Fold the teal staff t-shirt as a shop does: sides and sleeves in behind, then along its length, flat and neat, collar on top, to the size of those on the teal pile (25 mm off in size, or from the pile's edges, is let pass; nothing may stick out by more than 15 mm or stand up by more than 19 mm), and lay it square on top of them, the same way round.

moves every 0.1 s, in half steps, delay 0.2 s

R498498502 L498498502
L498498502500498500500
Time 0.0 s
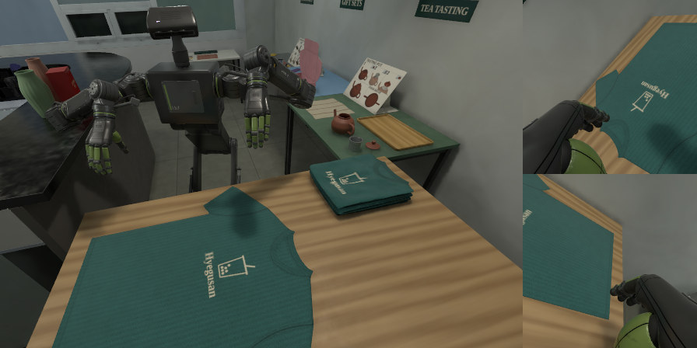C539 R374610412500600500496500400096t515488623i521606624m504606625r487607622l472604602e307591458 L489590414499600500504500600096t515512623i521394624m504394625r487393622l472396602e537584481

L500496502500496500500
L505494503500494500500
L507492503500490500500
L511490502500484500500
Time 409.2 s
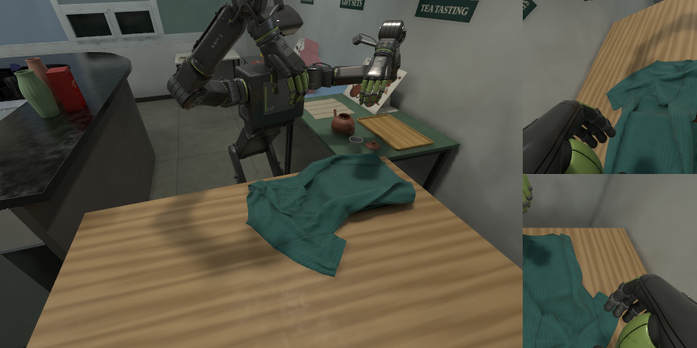C539 R514555406493597522585517451045t515517624i521577626m504577625r487577622l472579609e443555422 L590580458500600500551500586046t515484624i521423625m504423625r488423622l472421609e636578527

R505510493500504500500 L504506497500498500500t500496500r500502500l500502500
R509522482500510498500 L511514492500494500500t500490499i500504500m500501500
R514530475500512498500 L514518489500492500500t500496500i500501500m500500501
R514534475500512498500 L514520489500492500500t501492499i500504500m500502500
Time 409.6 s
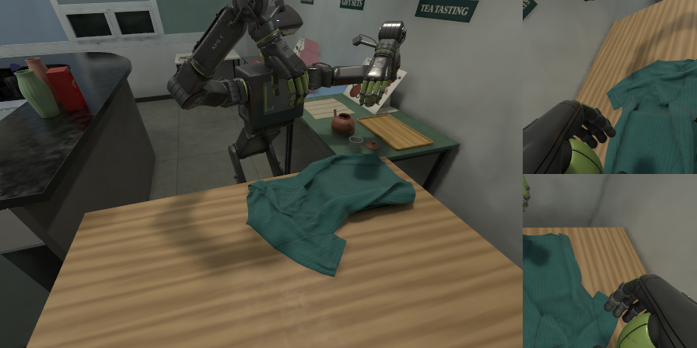C539 R515557405495597522584517448045t515517624i521577626m504577625r487577622l472579609e443557422 L591582457500600500549500587041t515480624i521424625m504423625r488424622l472422609e636578528

R515538473499514496500 L516524489500492500500t500504500i500501500m500503500
R517540471499516496500 L518524487500490500500i500500501
R517542471497518496500 L518526487500490500500i500499500
R519544468497520496500 L520526484498488498500
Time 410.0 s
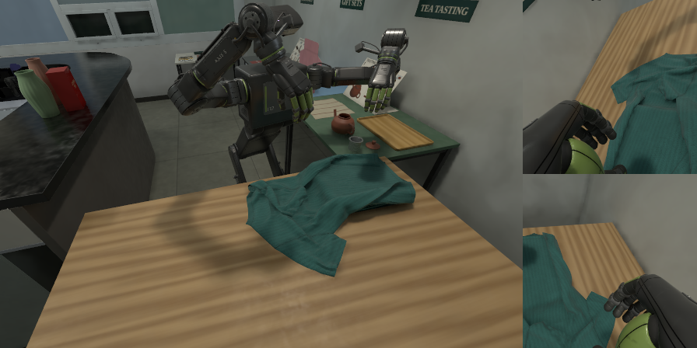C539 R519566398499597523578515439045t515517624i521577626m504577625r487577622l472579609e442561420 L595587454500600501543500590038t515479624i521426625m504426625r488425622l472422609e636581529

R518548466497522496500 L522528484498488500500
R516550465497522496500 L522530484500488500500
R516552465497524496500 L523532484500486500500
R516554463497524496500e499518496 L523530482500486500500
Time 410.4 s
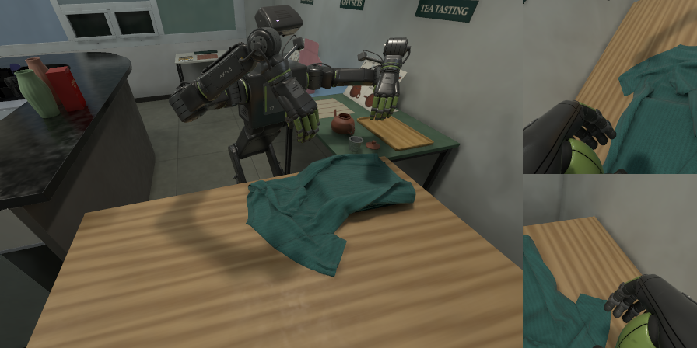C539 R524577390505598521568512427045t515517624i521577626m504577625r487577622l472579609e442566419 L600594450500600500535500594040t515481624i521426625m504426625r488425622l472422609e637584531

R514556463495526497500 L525530481500486500500
R512558463495528497500 L525532481500486498500
R511558461495528497500 L527532481500484498500
R509558462495528497500 L527532481500484500500
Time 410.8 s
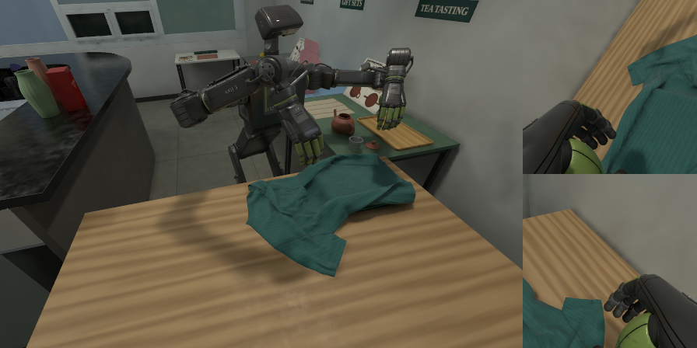C539 R528590381511598517552508415045t515517624i521577626m504577625r487577622l472579609e442571418 L606601445500600500525500597040t515481624i521426625m504426625r488425622l472422609e637587532

R508560464495530495500 L527532481498484500500
R508560464495530495500 L529532481498484500500
R506560464493532497500 L529530481500482500500
R506560464493534497500e515520495 L527532481500482498500
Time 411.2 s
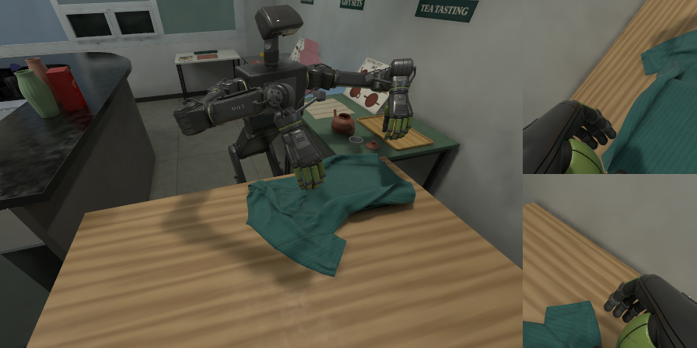C539 R530603373517598510532504405045t515517624i521577626m504577625r487577622l472579609e444577416 L613609441499600500512500599040t515481624i521426625m504426625r488425622l472422609e637590532

R508560468493534497500e525516493 L527530481500484498500
R507560468494534499500 L527530483500484500500
R507560470494532499500 L525530481498484500500
R507558470494530499500 L523532482498484500500
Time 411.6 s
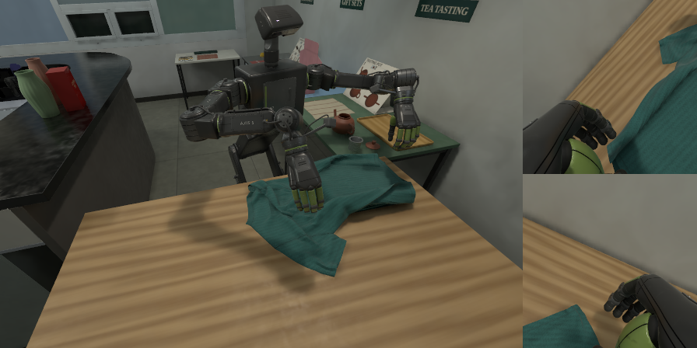C539 R532617364520598501507500400045t515517624i521577626m504577625r487577622l472579609e448581415 L620616436500600501499499600040t515481624i521426625m504426625r488425622l472422609e637592531

R507558472496528501500 L521532482500486500500
R505556473496528501500 L519530482500488498500e498502490
R506554475496526501500 L517528483500488498500e498502490
R504552479496524501500 L518526485500488500500e496512487
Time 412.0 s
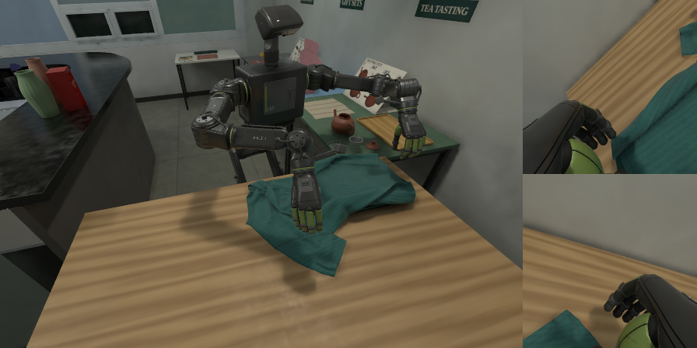C539 R534630357520598493485496401045t515517624i521577626m504577625r487577622l472579609e456587414 L625624432500600500488500599040t515481624i521426625m504426625r488425622l472422609e636594529

R504548479498522500500 L515528483500490500500e495512485
R502546479498522500500 L514526485500492500500e496510487
R503544483498520500500 L512524488500492498500
R503538485498518500500 L510520486498492498500
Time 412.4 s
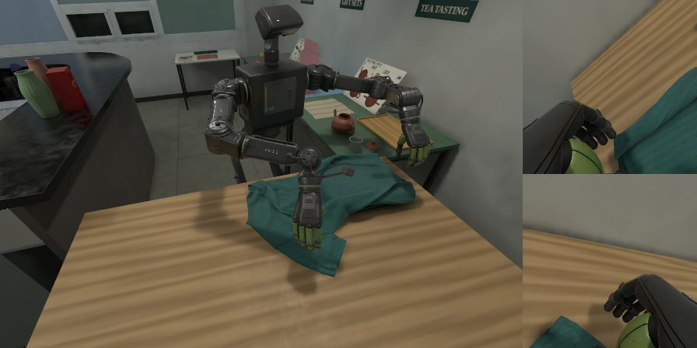C539 R535642352518598488468495406045t515517624i521577626m504577625r487577622l472579609e465592415 L629631428499600501481499598040t515481624i521426625m504426625r488425622l472422609e635596526

R501536486498516500500 L510520488498492500500
R500530490498512500500 L509518492500494500500
R501516494498506500500 L503508495
hold
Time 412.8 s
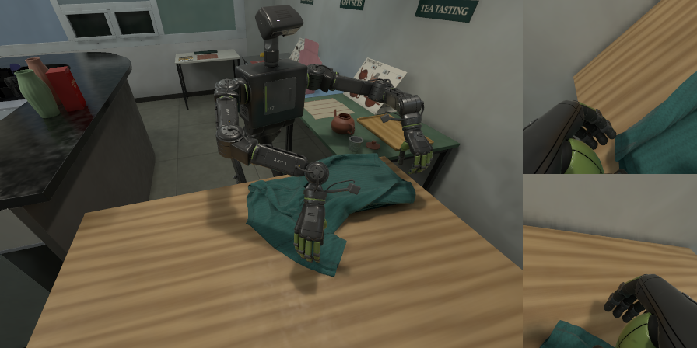C539 R536650348516598485457493410045t515517624i521577626m504577625r487577622l472579609e472597416 L632636425500600500475500597040t515481624i521426625m504426625r488425622l472422609e635598525

hold
R496496503
R496498501 L498498500
R500504498500502500500 L499504496
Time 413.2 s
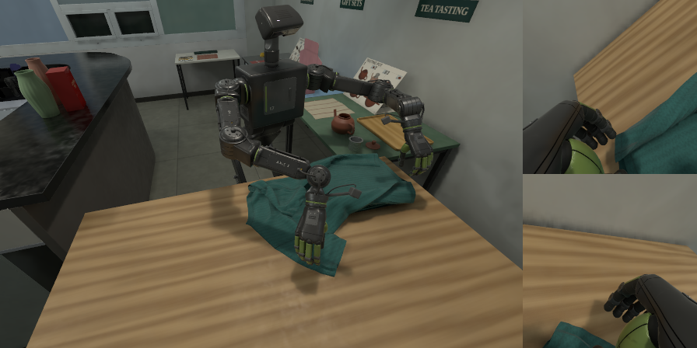C539 R537651348516598485456493410045t515517624i521577626m504577625r487577622l472579609e473597416 L632636425500600500475500597040t515481624i521426625m504426625r488425622l472422609e634598524

R504512497500504500500 L501512492
R506518497500504500500 L500518490
R506520497500504500500 L502522489
R506524497 L500524490
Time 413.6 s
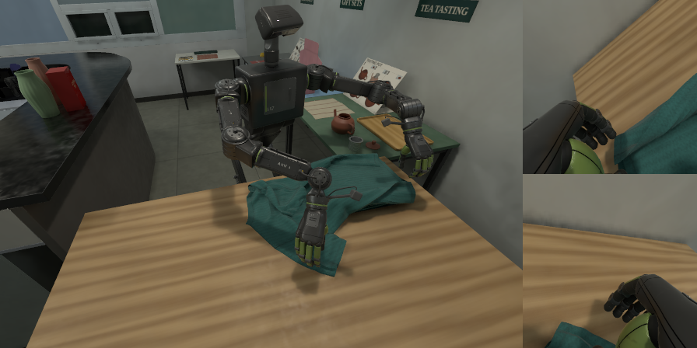C539 R538654347515598485454493411045t515517624i521577626m504577625r487577622l472579609e476598417 L632639423500600500475500597040t515481624i521426625m504426625r488425622l472422609e634599523

R504526497 L500526490
R502526498 L500524490
R502524500 L501524492
R500522502 L499520494
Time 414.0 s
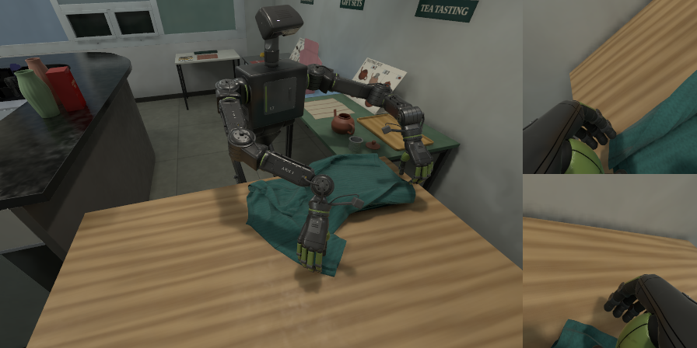C539 R539660346515598484453493412045t515517624i521577626m504577625r487577622l472579609e480602418 L633645421500600500475500597040t515481624i521426625m504426625r488425622l472422609e633602521

R498516500 L497516496
R498508500
Re510496500 L498500502
hold
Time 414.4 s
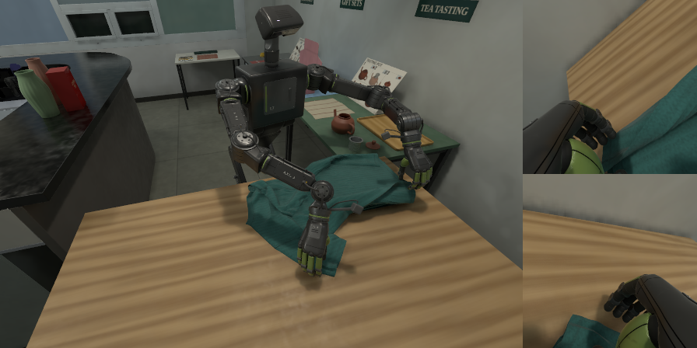C539 R539664346515598484453493412045t515517624i521577626m504577625r487577622l472579609e481604419 L633649420500600500475500597040t515481624i521426625m504426625r488425622l472422609e632604520

hold
R498502502 L496504501
R498508502 L498512500
R496508503
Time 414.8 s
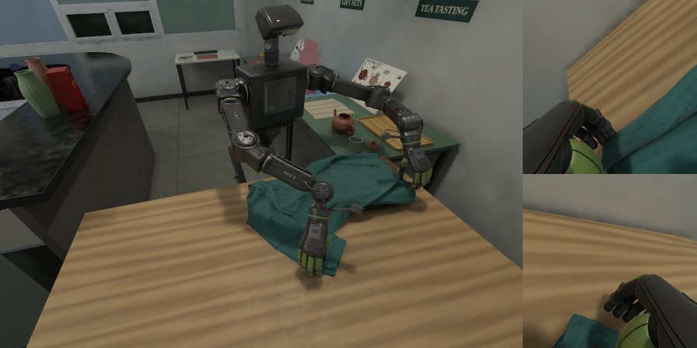C539 R540664346515598484453493412045t515517624i521577626m504577625r487577622l472579609e482603419 L633649420500600500475500597040t515481624i521426625m504426625r488425622l472422609e632604520

L498500500
hold
hold
hold
hold
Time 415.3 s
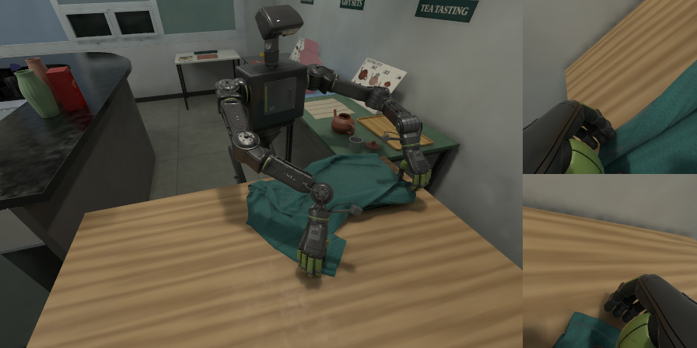C539 R540666346515598484453493412045t515517624i521577626m504577625r487577622l472579609e482604419 L633651420500600500475500597040t515481624i521426625m504426625r488425622l472422609e632604520

R498498502
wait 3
R498502502 L492504501
R498506502 L488510500
hold
L496502499
Rt500499501
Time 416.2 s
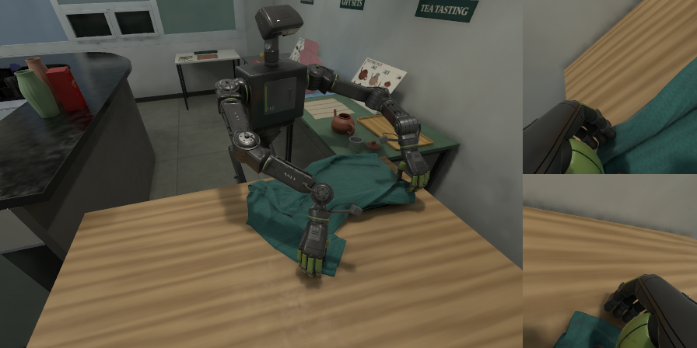C539 R540666346515598484453493412044t515518624i521577626m504577625r487577622l472579609e482604420 L632652420500600500475500597040t515481624i521426625m504426625r488425622l472422609e632605520

Rt500498501 Lm500499501
hold
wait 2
R498506498513500506500t500505500i500495500m500495500r500494500l500495500 L496502503496500499500t500496500i500504500m500505500r500505500l500505500
R498506498524498512500 L495502505489500498500
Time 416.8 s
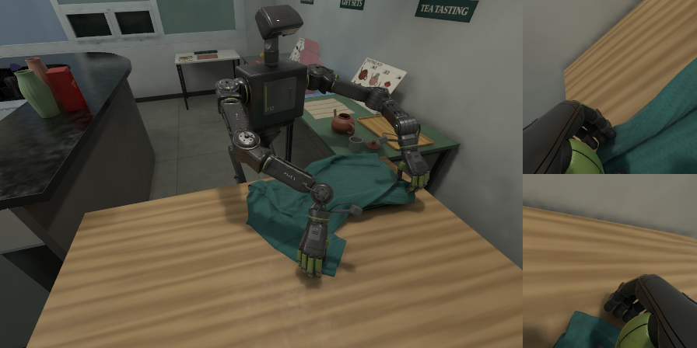C539 R540666346515598485453493412044t515518625i521577626m504577625r487577622l472579609e482604420 L632652419500600500475500597040t515481624i521426625m504426625r488425622l472422609e632605519

R498506500518498509500i500495500m500495500r500494500l500495500 Li500504500m500505500r500505500l500505500
Rt499505500i500495500m500495500r500494500l500495500 L499502504t500497500i500504500m500505500r500505500l500505500
Rt499505500i500495500r500494500l500495500 Lt500497500i500504500m500505500r500505500l500505500
Rt500505500i500494500m500496501r500494499l500495500 Lt500496500i500505500m500505500r500505500l501505500
